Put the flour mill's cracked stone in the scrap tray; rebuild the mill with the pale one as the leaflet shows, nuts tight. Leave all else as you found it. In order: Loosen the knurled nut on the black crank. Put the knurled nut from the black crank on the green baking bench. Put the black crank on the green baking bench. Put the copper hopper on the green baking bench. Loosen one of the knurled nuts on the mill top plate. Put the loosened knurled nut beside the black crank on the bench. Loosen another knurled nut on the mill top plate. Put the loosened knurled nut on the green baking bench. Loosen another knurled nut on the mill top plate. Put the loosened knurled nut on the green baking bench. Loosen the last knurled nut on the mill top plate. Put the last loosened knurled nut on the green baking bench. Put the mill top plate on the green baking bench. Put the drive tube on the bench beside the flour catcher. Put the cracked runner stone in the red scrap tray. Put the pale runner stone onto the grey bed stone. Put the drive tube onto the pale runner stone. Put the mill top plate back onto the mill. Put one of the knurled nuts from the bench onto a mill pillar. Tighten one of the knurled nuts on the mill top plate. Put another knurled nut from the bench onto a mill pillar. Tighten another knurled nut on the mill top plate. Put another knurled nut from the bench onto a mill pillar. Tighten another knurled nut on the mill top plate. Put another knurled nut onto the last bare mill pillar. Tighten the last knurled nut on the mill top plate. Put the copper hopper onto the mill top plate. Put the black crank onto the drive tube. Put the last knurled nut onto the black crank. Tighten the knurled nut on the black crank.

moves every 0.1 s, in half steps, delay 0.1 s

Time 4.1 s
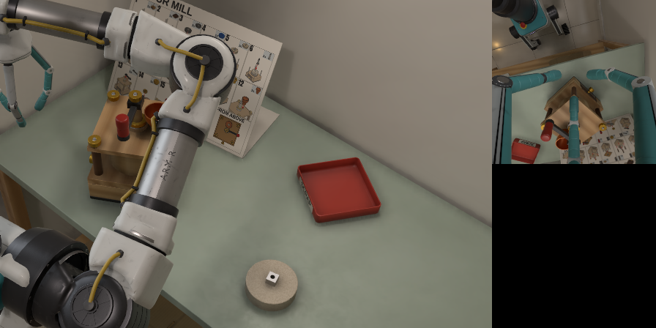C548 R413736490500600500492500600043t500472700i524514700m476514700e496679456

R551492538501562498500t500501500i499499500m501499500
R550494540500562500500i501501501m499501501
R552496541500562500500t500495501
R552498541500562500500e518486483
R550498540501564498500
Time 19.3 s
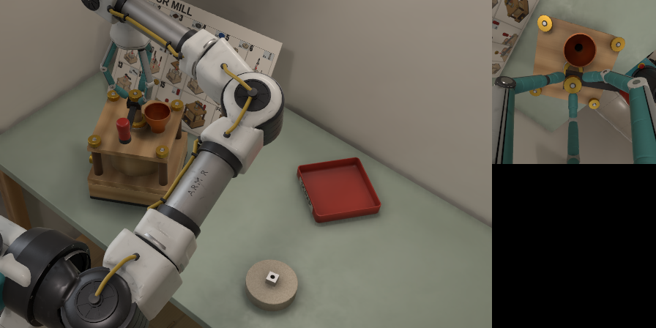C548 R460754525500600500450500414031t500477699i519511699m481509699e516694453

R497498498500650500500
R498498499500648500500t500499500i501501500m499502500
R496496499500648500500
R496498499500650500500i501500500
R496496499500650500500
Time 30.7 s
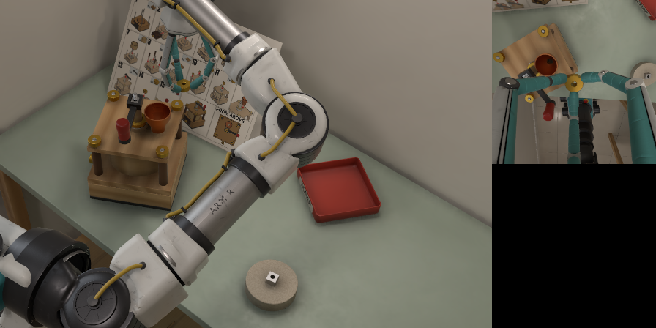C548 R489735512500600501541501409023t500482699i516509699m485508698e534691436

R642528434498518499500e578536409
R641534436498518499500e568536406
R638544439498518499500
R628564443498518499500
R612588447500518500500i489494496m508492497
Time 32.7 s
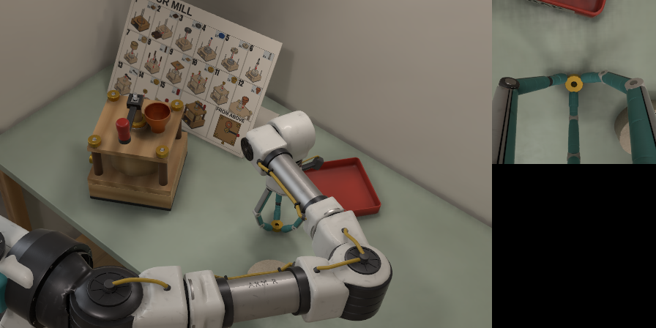C548 R540816490500600500497500400023t500482699i516509699m485508699e559734400

Rt500510497i489492496m511492496
R498500499t500511497i487491495m513491495
Rt500512496i485490494m514490494
Rt500506498i492495497m507495497
Rt500499500i500500501m500500501
Ri501501500m499501500
Rt500498500i502501500m499501500
Rt500498500m498501500
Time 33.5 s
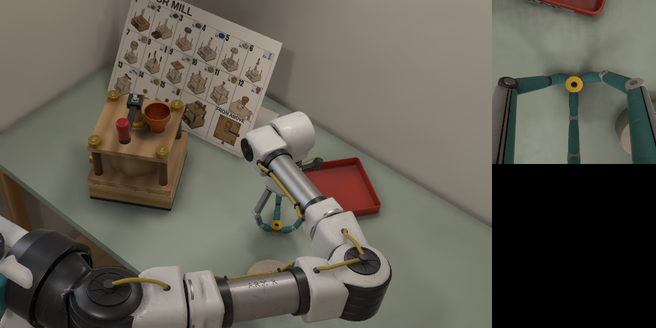C548 R540816490500600500496500400025t500481699i517510700m484509699e559734400

hold
R497482500t500495500i505503500m495503500
R497458500500502500500t500490500i509505500m491505500
R497424500500504500500m492505500
R498392499500510500500i504503500e503454500
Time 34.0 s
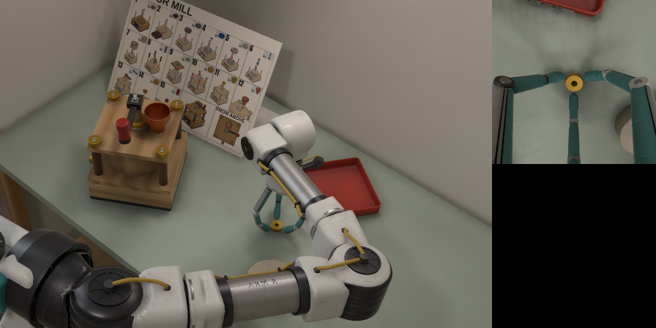C548 R540814490500600500496500400039t500474699i523513699m478512699e559733400

R497366500500514500500e503442500
R497346500500518500500e500436503
R496336499498518499500e497432508
R496332499498518499500
R490332500498518499500
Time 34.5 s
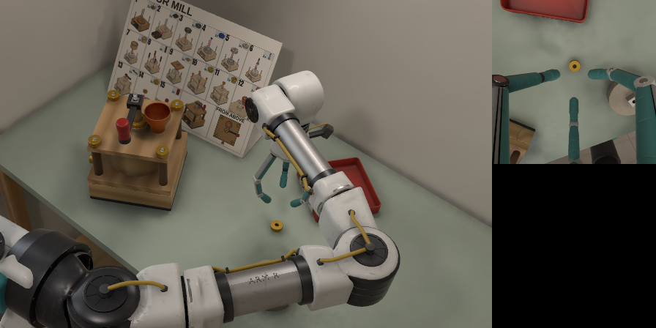C548 R540786490500600500486500401049t500469699i527516699m473515699e560721400

R481334506500520500500e486430522
R461342516500520500500e476408532
R432354527499520502500
R403380540497518500500e451394558
R377410550498518499500e444408568
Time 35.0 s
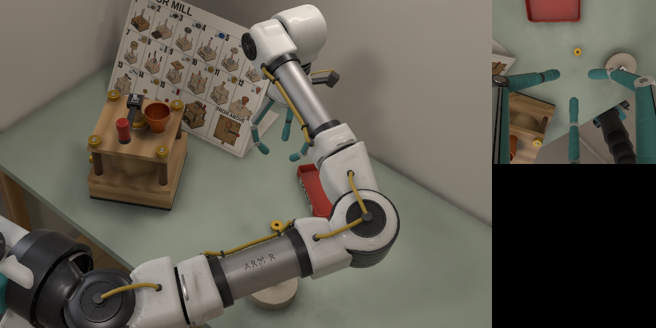C548 R535752492500600501471501404049t500469699i527516699m473515699e556703406

R360440560498520499500e438426576
R349462562500520500500e436452585
R346476565500520500500e430464590
R346480565502520501500e424470591
R345482564502520501500e417474590
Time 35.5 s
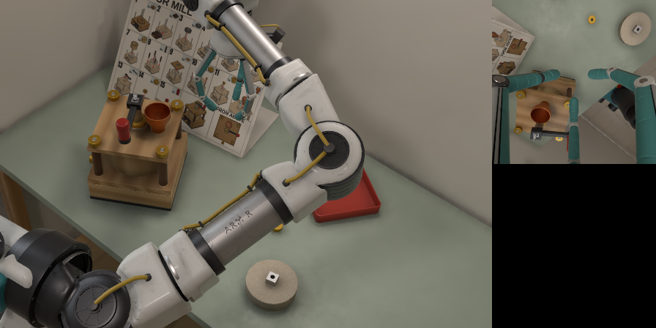C548 R506739505500600499458500409049t500469699i527516699m473515699e542687424

R346484565502518501500e408476589
R349494562502518501500e406484585
R357508558500518500500e408494576
R378528549500516500500e420500563
R407546538502514501500e444516551
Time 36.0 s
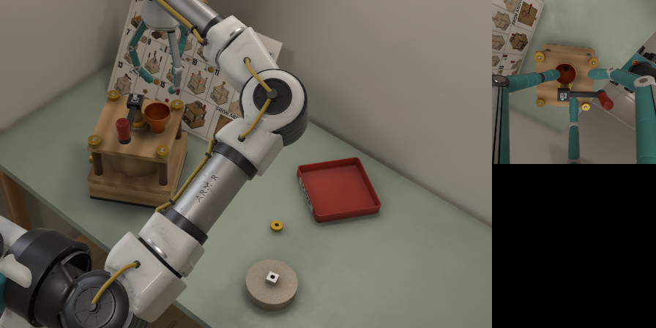C548 R474737519500600500445500416049t500469699i527516699m473515699e521682443

R436556525502510501500e469524534
R465554514502508501500e489526522
R484540505
R493522500
hold
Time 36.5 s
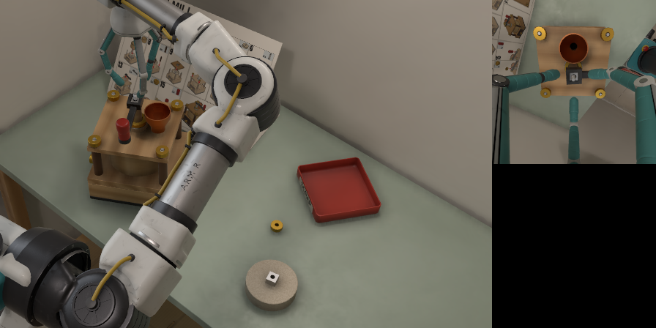C548 R460747525500600500439500421049t500469699i527516699m473515699e513685450

R497500500500502500500
hold
R496498499
R497500498
R496514499501498498500
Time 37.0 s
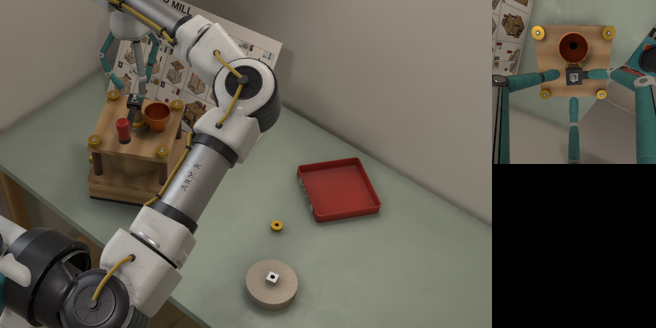C548 R460749525500600500438500422049t500469699i527516699m473515699e514686451

R494528498501496498500
R493540500500496500500
R496542499
R496538499
R498528499t500502500i498499500m502499500
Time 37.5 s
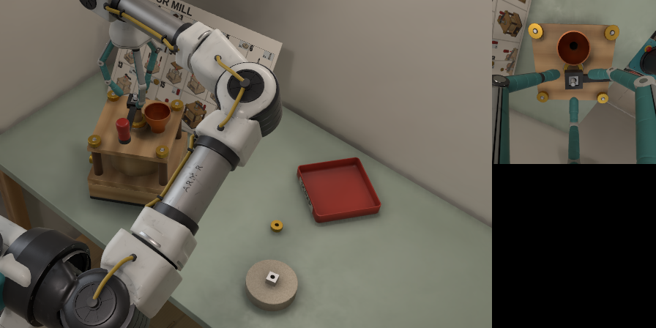C548 R460755525500600500440500420049t500469699i527516699m473515699e515689452

R496516499t500507500i493496500m507496500
Rt500511500i490494500m510494500
Rt500511500i490494500m510494500
Rt500499500i499500500m501500500
R497500498t500507497i490494496m508496497
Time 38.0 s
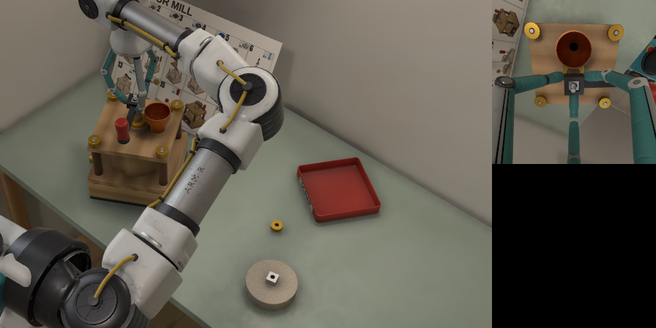C548 R460759525500600500440500420032t500477700i520512700m482510699e515691452

Rt500515495i480489492m517490493
Rt500518494i477487491m521488492
Rt500513496i482489493m515491494
hold
R498494499m515492494
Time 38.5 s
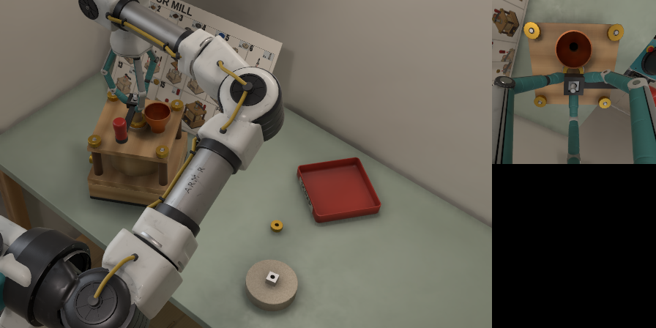C548 R460759525500600500440500420029t500478698i518511699m483509698e516691452

R498476499i483488494e496486495
R498454499
R505428494t500514496i482487493m517492494
R516420485t500512497i483488493m515493495
R556440462t500513496i481486492m516492494e540474460
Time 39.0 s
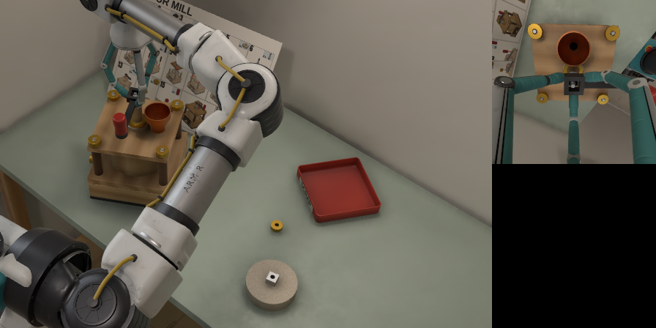C548 R460753525500600500440500420029t500479698i519511699m484509698e515688451

R593472440t500516496i478485491m519490493e579490434
R622508421t500518494i476483489m522489491e608510413
R631536416t500519494i474482489m523488491e612528407
R630554417
R621566418498502499500i474482488
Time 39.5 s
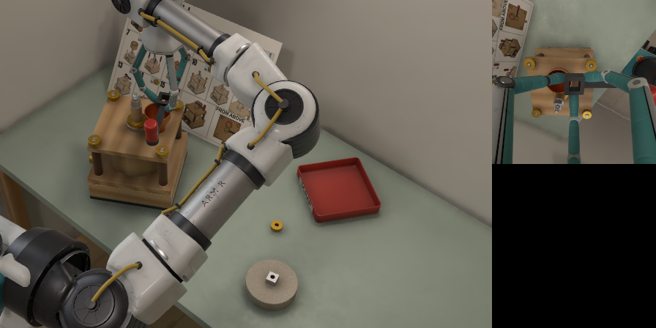C548 R480748512500600501440500420028t500479698i519511699m484509698e531686436

R611584426e586556409
R598604433
R576626449
R553644462e546576452
R531654478e530578477
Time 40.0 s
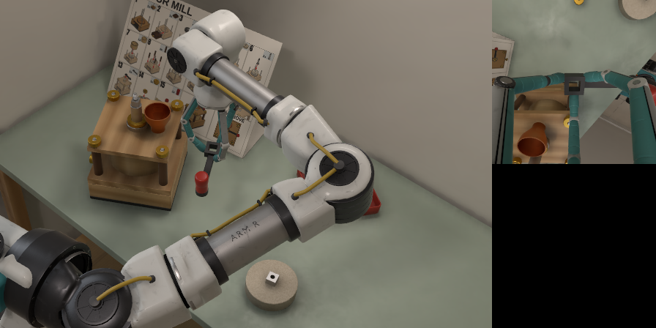C548 R504768497500600500439500421028t500479698i519511699m484509698e550699417

R514656488e520576490
R502648494500502500500e510574503
R498634496e505568506
R497612498e502558507
R498592499
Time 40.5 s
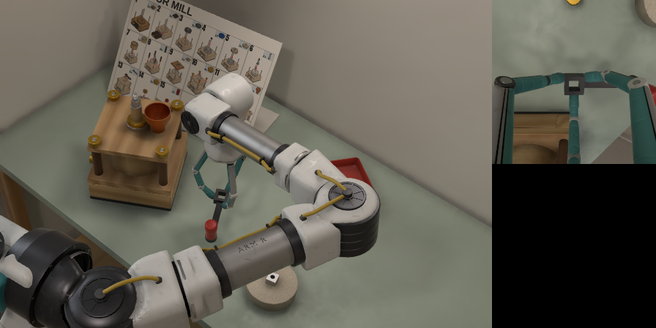C548 R508801494500600500438499421028t500479698i519511699m484509698e553714416

R498568499
R498546499
R496524499
R496510499i475482489m523489491
hold
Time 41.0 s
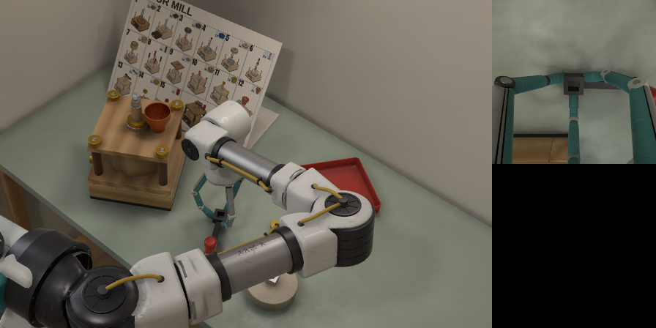C548 R508816494500600500438500421028t500479698i519511698m484509698e553722417

R498500499
hold
hold
Rt500510497i487491495m511495496
Rt500499500i500500501m500500501
Ri501500500m499500500
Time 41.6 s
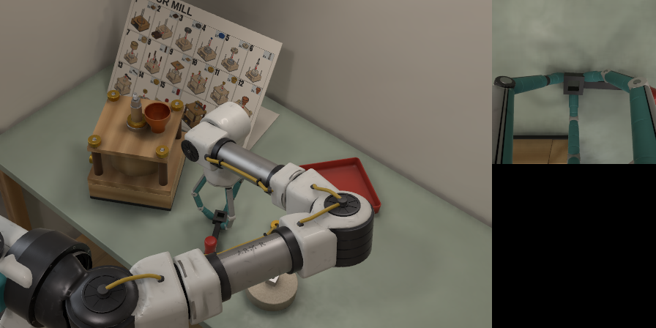C548 R508817494500600500438499421028t500478698i519511698m484509698e553722417

Rt500499500i501501500m499501500
Rt500499500m499501500
Rm499501500
R498484499t500494500i504502500m494504500
R497462500500498500500t500488500i511507500m487508500
R497430500500490500500t500483501i515509501m484510501
R497402500500478500500t500489501m487507501e500452493
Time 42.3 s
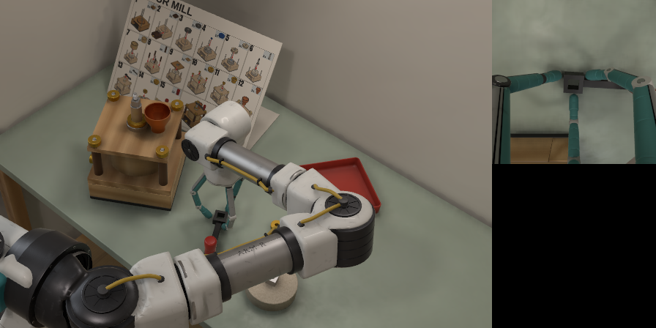C548 R508815494500600500438500421046t500469698i526514699m476514699e554722416

R497378500500466500500i505503500e499440492
R496358499500456500500t500499500i501501500e496434492
R490348503498452499500m499501500e492430494
R482344511498450499500e483432510
R466350525498450499500e474434525
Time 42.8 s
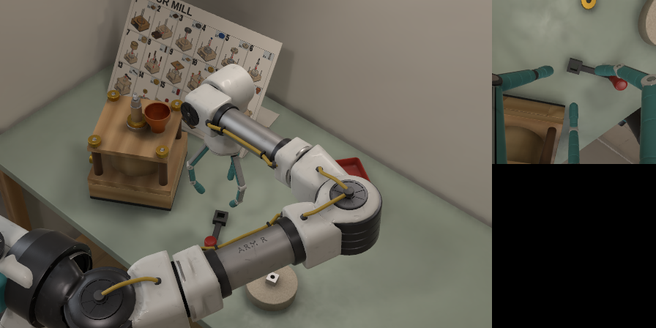C548 R508789494500600500460500409071t500458699i537521700m463521700e553709414

R447360538500450500500e461440546
R429372554500450500500e449444564
R411390566500448500500e433448582
R398408576498448499500
R390424583500450500500
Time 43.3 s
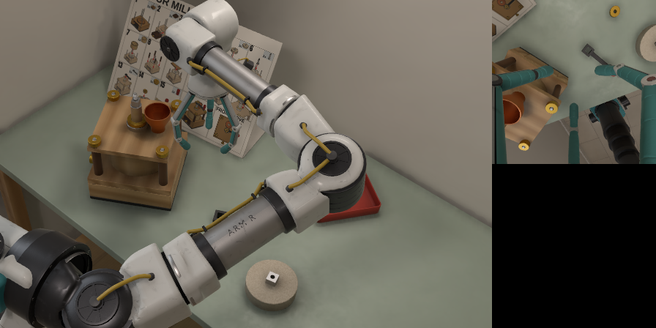C548 R497760503500600500497500400072t500458699i537521700m463521700e544695425

R389442584500452500500e406478595
R393462580500456500500e408490586
R414492565500464500500e424504571
R444532541503476500500e463522542
R474556518503486500500
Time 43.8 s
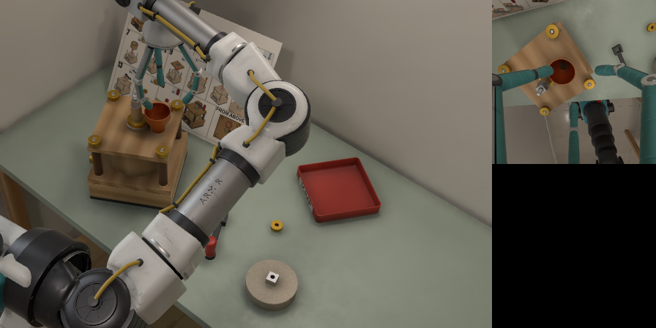C548 R474749521500600499531499405072t500458699i537521700m463521700e524690445

R492556504
R497540498
R497522498
hold
hold
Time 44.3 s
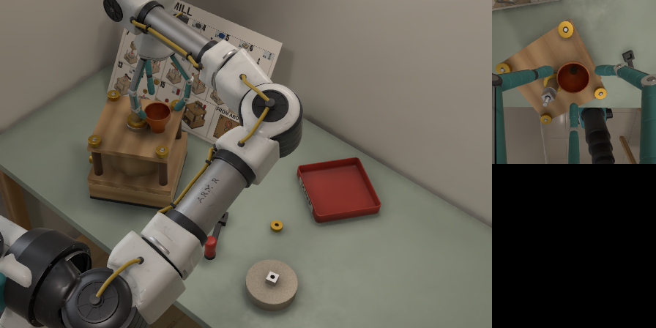C548 R472759523500600500537500407072t500458699i537521700m463521700e524695448

hold
R497514500
R497526500
R498534499
R498528499t500503500i498499500m503499500
